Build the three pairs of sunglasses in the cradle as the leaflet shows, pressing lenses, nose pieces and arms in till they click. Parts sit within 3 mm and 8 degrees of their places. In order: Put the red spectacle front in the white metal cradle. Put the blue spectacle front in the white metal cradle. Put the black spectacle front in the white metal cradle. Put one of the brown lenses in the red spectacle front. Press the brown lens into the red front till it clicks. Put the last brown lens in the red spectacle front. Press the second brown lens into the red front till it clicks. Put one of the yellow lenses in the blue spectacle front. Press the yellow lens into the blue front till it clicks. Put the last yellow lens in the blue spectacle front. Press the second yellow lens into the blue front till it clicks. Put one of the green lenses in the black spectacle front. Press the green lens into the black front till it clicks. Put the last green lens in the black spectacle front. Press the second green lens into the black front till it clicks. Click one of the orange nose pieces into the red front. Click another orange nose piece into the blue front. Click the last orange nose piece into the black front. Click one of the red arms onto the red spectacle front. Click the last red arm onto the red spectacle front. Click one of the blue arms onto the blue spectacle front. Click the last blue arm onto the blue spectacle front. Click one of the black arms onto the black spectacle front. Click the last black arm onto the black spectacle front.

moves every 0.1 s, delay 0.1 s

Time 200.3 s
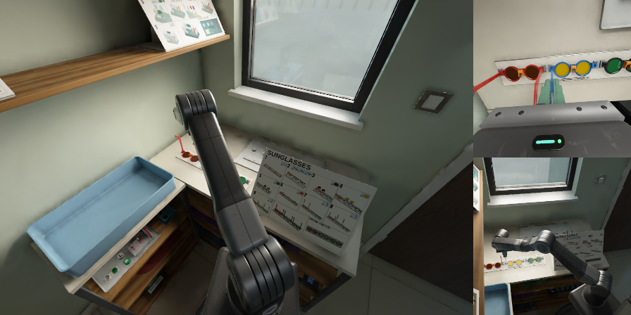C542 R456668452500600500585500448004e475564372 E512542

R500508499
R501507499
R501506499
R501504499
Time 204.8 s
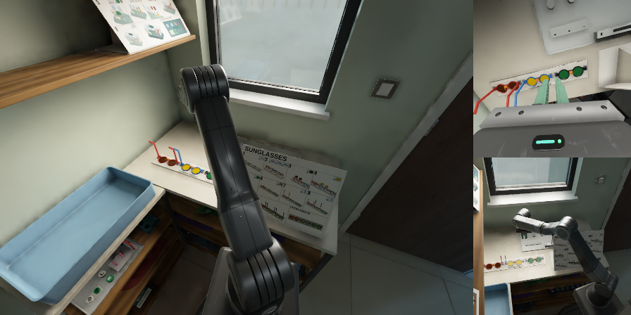C542 R468638445500600500585500447013e485543361 E512542

B486487424
B486487425
B487488428
B488489432
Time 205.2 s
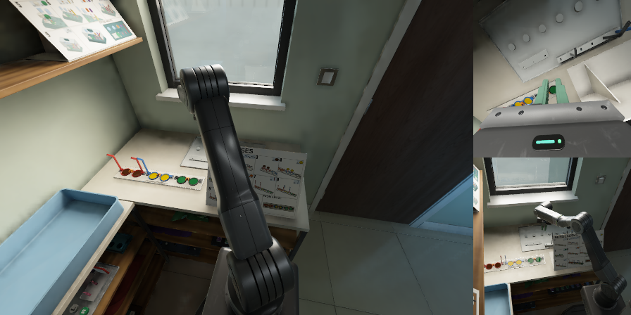C542 R467638445500600500585500447013e487543361 E512542

B489490439
B490491448
B492493459
B495495471
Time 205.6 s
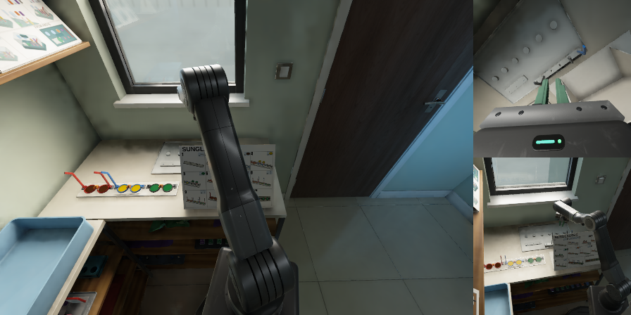C542 R467638445500600500585500447013e484543361 E512542

B497497484
hold
hold
hold
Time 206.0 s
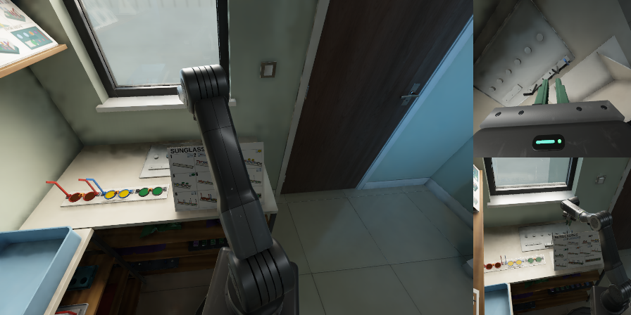C542 R467638445500600500585500447013e484543361 E512542

hold
hold
R503500498500490500500
R505502498500478500500
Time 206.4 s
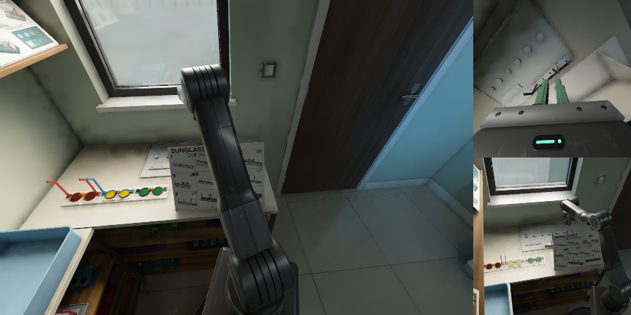C542 R467638445500600500586500449013e484543361 E512542

R506503497501467500500
R506503497501459500503
R506503496500454500500
R506503497500451500500
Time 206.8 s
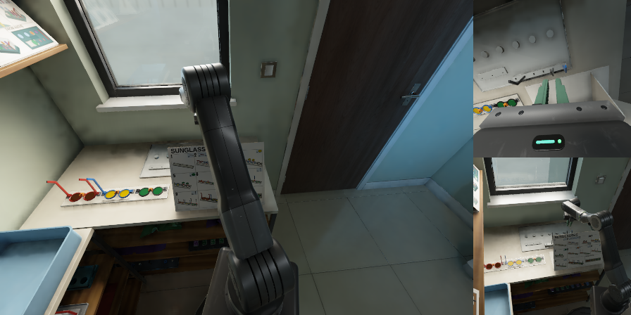C542 R470640445500600501600500500015e485543361 E512542

R505503497501451500500
R505502497501451500500
R504502498501451500500
R504502498500451500500
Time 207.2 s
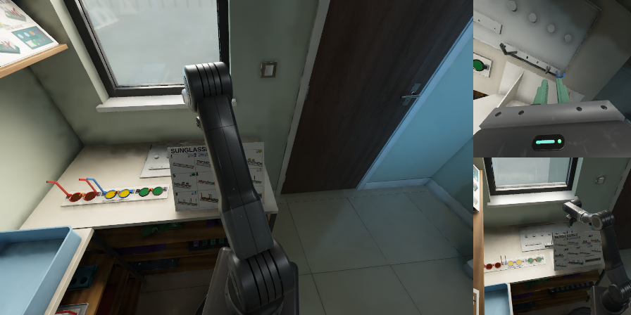C542 R472641444499600502574500568016e487542361 E512542

R504502497500451500500
R505502497500450501503
R505502497500450501500
R504502497500451500500
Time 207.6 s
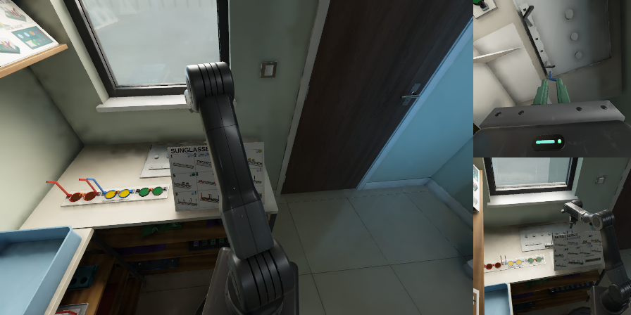C542 R473643443497600500508500600016e488542361 E512542

R503502497500451500500
R504502498500451501504
R505502498500451501500
R504503497500451500500
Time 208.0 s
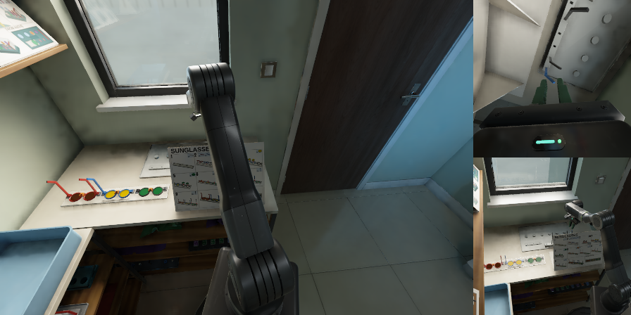C542 R475644443497600498439500579020e488543362 E512542

R504503497500451500500
R504503497500451500500
R507504497500455500500
R508507496500462500500
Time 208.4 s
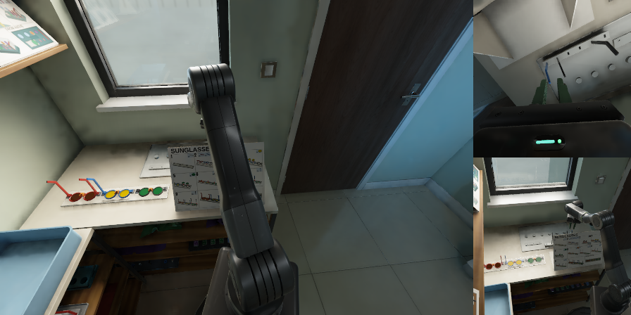C542 R476646442500600497402500518020e488543362 E512542

R509514496500478500500
R509518496
R507513497500499500500
hold
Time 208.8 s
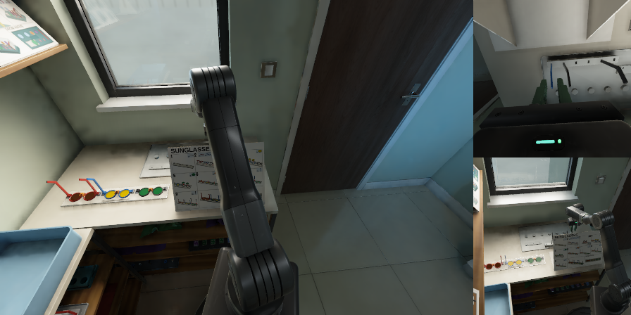C542 R480652441501600496400500490020e489545364 E512542

hold
hold
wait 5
R501508499
R501519498499501501500
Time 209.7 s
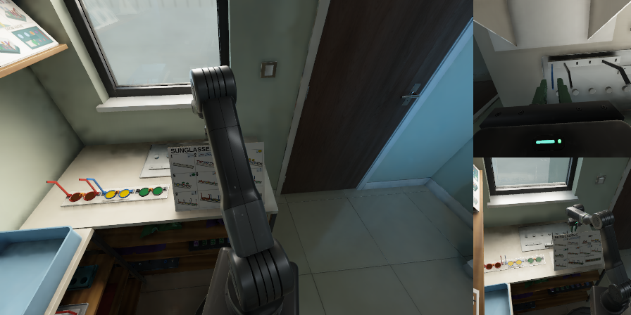C542 R480653441501600496401500490020e489545364 E512542

R501528498
R501531498500500500500
R501532497
R501529497
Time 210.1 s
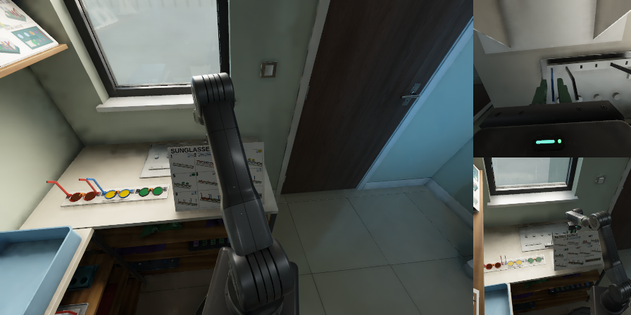C542 R480666440500600495400500491020e488550368 E512542

R501522498
R501515498
R501507499
hold
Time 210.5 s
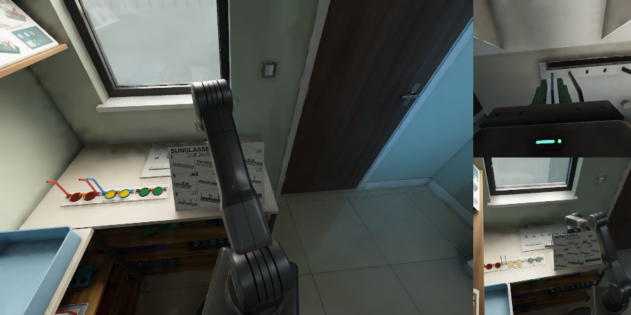C542 R480675440500600495400500491020e487555372 E512542

hold
R500499499500500500480
hold
hold
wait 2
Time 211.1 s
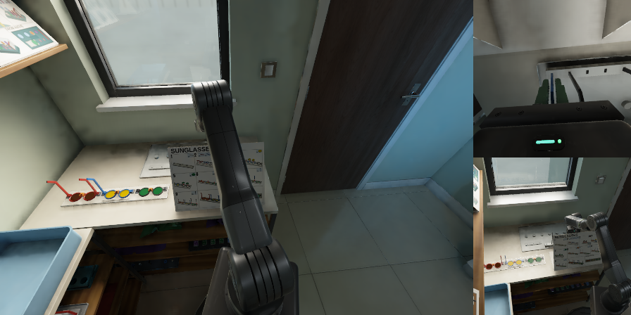C542 R480675440500600495400500491005e487556372 E512542

hold
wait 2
R501489498502500500500
R501478497503500500500
R501470497503500501500
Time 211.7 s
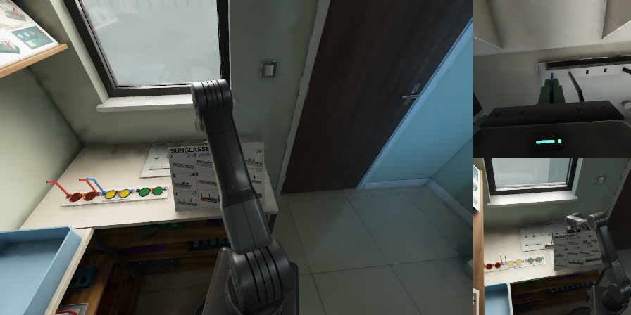C542 R480674439500600496400500491004e487555371 E512542

R501465498
R500454498
R497446498500501500500
R488452494500505500500
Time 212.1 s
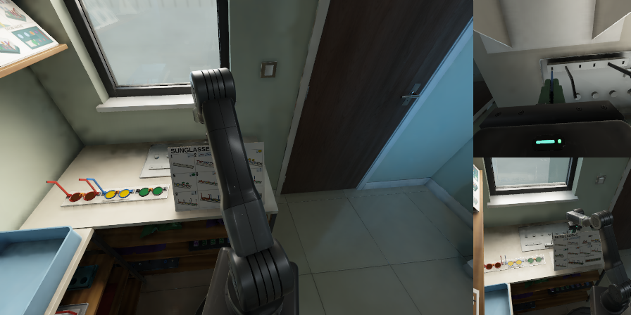C542 R480658439500600499400499491004e489545364 E512542

R476464490500512500500
R460480484500524500500
R449492479500535500500
R445499477500542500500
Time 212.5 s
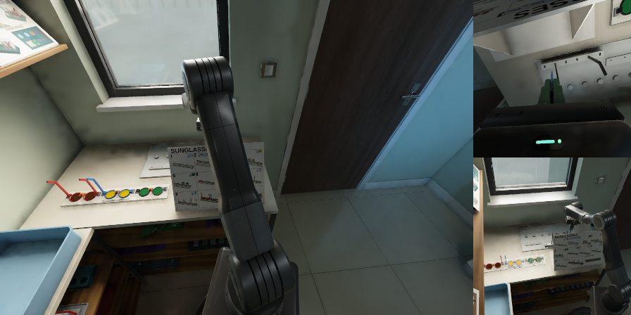C542 R469642435499600500401499511004e486538356 E512542

R447500478500545500500
R450500479499547500500
R452499480500547501500
R454499481500547501500
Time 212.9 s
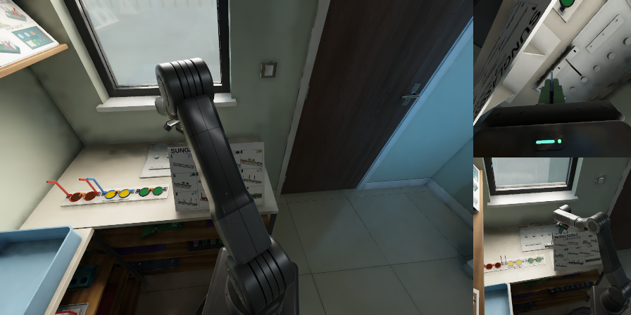C542 R446642426500600499428500570004e475538351 E512542

R456499481500547500500
R456500482500547500500
R456500482500547500500
R456500481500547500500
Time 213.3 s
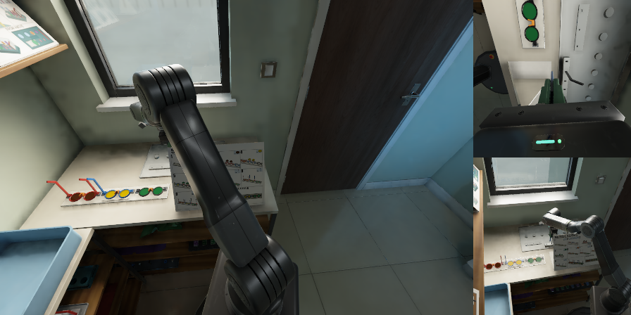C542 R426642419500600500491500600004e466540346 E512542

R455499481500547501500
R453499481500547501500
R452500480500547500500
R448500479500546500500
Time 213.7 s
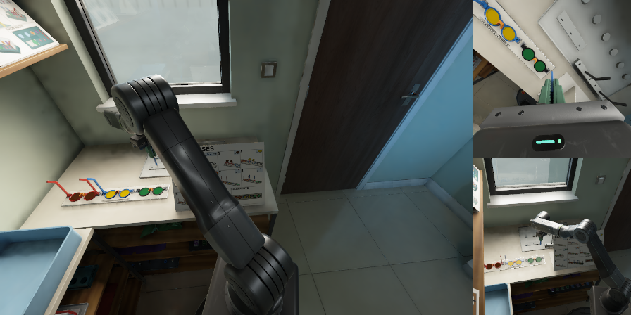C542 R403642410500600500565500576004e453546341 E512542

R446501478500545501500
R448508478500542501500
R454516480500536501500
R467527486500521501500
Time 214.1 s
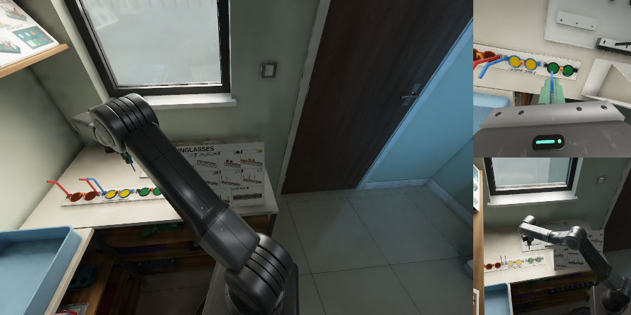C542 R383644402500600500596499528004e443554338 E512542

R481534492500507501500
R492532497
R498524499
R501513499
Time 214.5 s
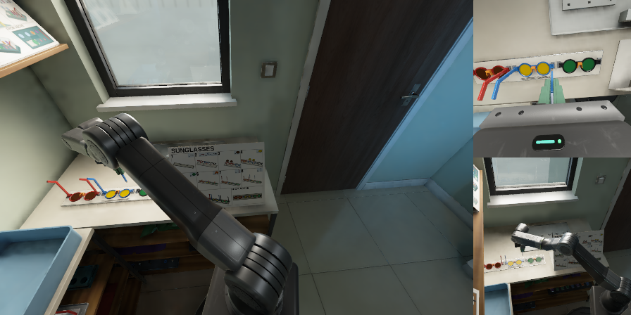C542 R373657398500600500600500509004e436564338 E512542

R502504499500500500500
R501499499
hold
hold
hold
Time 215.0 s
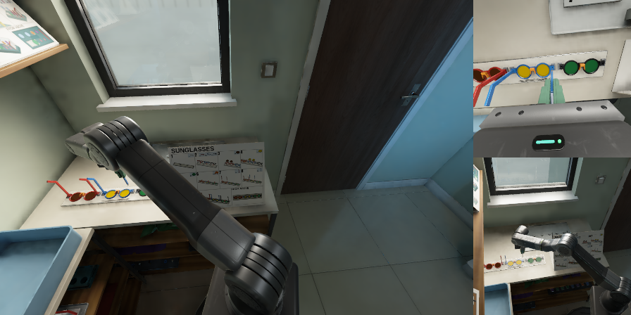C542 R373661398500600500600500509004e435566338 E512542

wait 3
R501511499
R502522498499500500500
R502522498
R501514499
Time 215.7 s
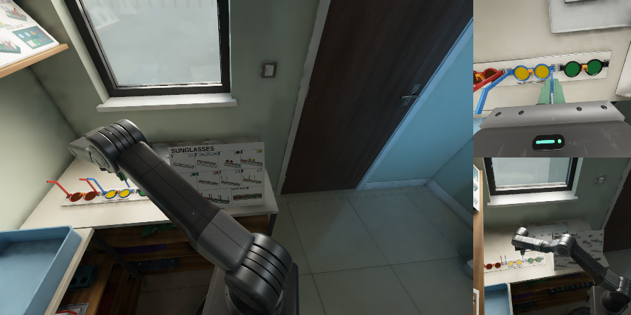C542 R373668397500600499600500509004e434570339 E512542

R501509500
R501507500
R501506499
R501505499
